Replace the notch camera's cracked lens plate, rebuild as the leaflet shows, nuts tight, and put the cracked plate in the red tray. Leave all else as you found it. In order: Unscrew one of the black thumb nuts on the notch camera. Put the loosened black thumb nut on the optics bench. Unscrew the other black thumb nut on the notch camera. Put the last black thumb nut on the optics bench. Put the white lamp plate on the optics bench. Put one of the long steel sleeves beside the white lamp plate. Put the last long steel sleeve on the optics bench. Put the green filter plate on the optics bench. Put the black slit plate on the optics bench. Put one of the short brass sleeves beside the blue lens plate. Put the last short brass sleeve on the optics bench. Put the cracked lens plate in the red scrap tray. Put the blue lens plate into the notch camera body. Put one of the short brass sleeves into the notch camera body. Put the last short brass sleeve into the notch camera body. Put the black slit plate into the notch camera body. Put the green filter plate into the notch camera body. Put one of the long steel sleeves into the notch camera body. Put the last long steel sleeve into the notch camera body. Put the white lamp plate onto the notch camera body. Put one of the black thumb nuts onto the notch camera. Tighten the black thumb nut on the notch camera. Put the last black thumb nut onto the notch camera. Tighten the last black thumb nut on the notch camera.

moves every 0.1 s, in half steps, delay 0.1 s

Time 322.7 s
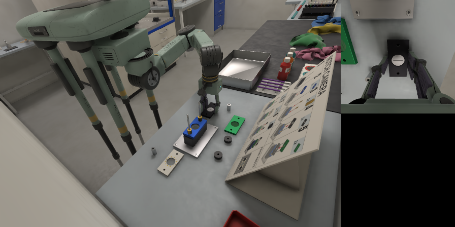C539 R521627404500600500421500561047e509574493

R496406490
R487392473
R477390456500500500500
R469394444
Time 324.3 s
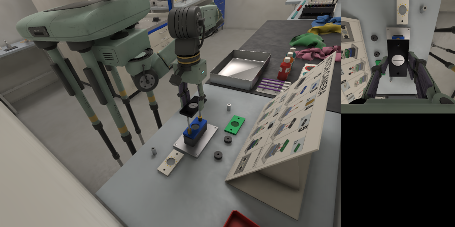C539 R500588365500600500420500560047e528548448

hold
hold
R500504500
R500508500
R500512500
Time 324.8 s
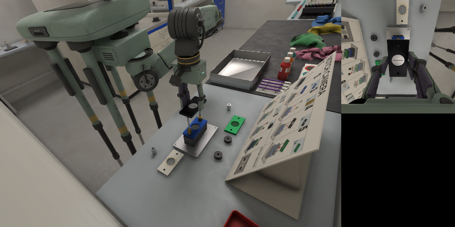C539 R500589365500600500420500560047e528548449

R500512500
R500510500
R500510500
R500510500
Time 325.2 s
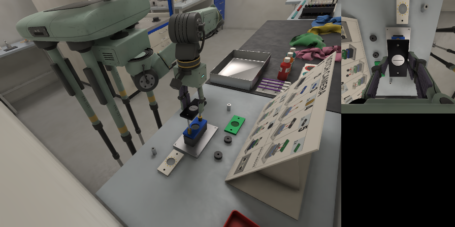C539 R500591365500600500420500560047e529549449

R500510500
R500506500
hold
hold
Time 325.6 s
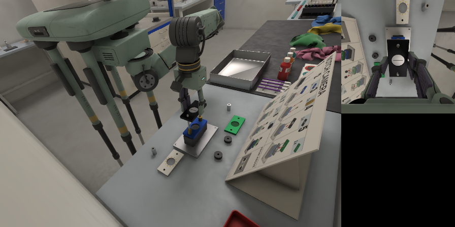C539 R500593365500600500420500560047e529550449

R500520500
R500542500
R500558500
R500558500
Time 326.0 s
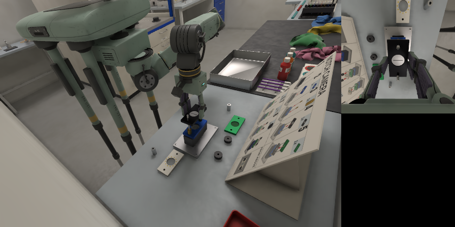C539 R500599365500600501420500560047e530551449

R500544500
R500520500
R500506500
hold
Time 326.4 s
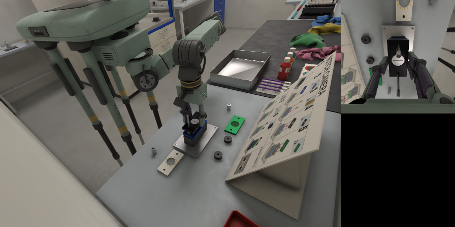C539 R500607365500600500420500560047e531555449

hold
R500500500500500500513
hold
hold
hold
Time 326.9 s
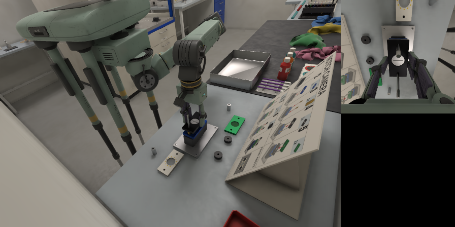C539 R500607365500600500420500560054e531555450

hold
hold
R500494500
R500484500
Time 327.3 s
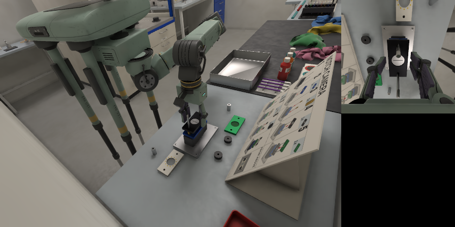C539 R500607365500600500420500560061e531555449

R506456502
R514418503
R539404510
R572418519
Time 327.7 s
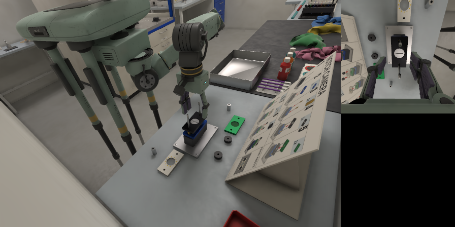C539 R502594366500600500420500561061e530552450

R600452526
R613496529
R612540528e496526542
R600574526e493524543
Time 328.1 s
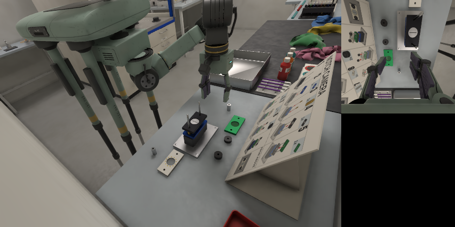C539 R523587371499600500420500561061e529554456

R584596521e501540535
R567610516e508558527
R547606513e509558521
R523584507e505542513
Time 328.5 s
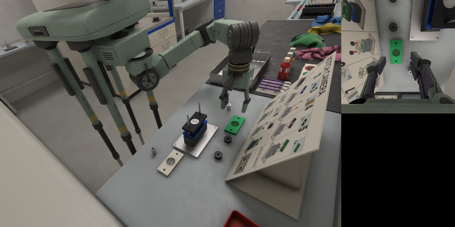C539 R539607376499600500420499560061e529562463

R508556501e503526508
R502528501e500510504
R500510500
R500504500
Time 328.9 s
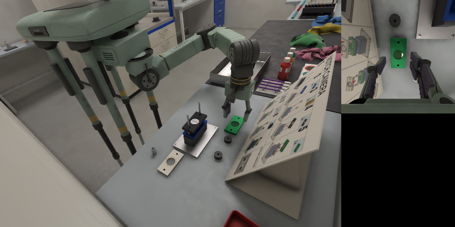C539 R541617376500600500420500560061e530569465

R500502500500502500500
hold
hold
R500518500
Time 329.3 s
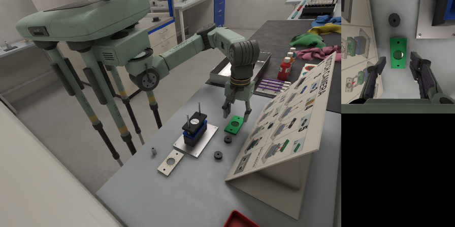C539 R541618376500600500421500561061e530569465

R500538500
R500546500
R500542500500502500500
R498526499
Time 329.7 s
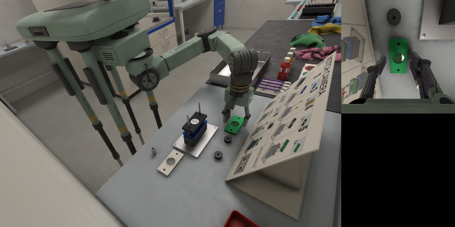C539 R541625376500600500421500561061e530572465

hold
hold
R500500500500500500478
hold
hold
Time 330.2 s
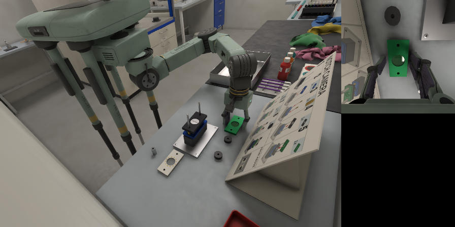C539 R541628376500600500421500562059e530574465

hold
hold
hold
hold
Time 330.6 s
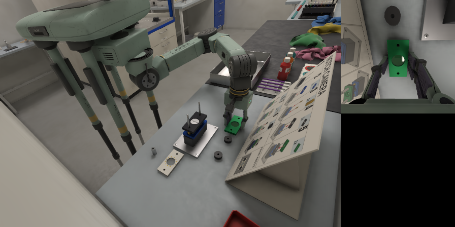C539 R541628376500600500421500562048e530574465

hold
hold
hold
R500488500
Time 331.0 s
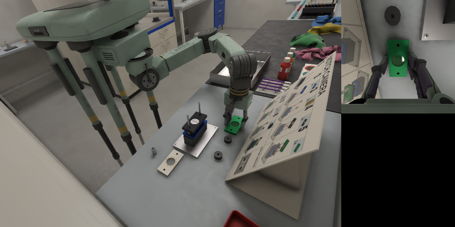C539 R541628376500600500421500562047e530574465

R496470498
R481434494
R461400490
R445382486
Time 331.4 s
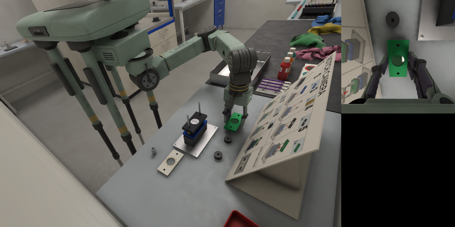C539 R539621375500600500421500562047e530570465

R437382485
R430386482499498502500
R420396480
R404424476
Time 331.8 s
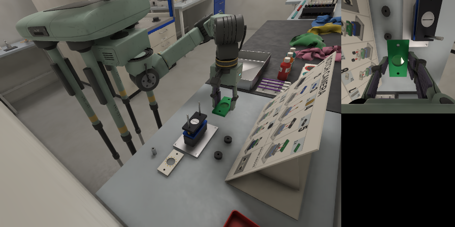C539 R524593372500600499421501561047e527552459

R395456472
R402490475502498501500
R421514481e508490464
R455520488e520518473
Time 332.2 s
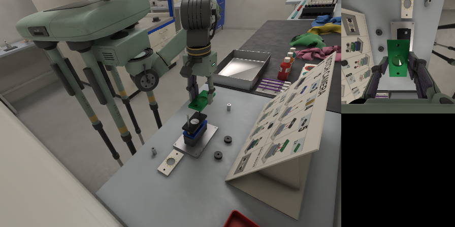C539 R506585367501600500421501561047e525545452

R485516494e521528487
hold
R500502500
hold
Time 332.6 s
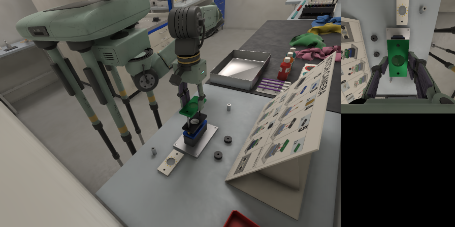C539 R500588365500600500420500560047e529548448

hold
hold
R502504501
R502510501498500499500
R500512500
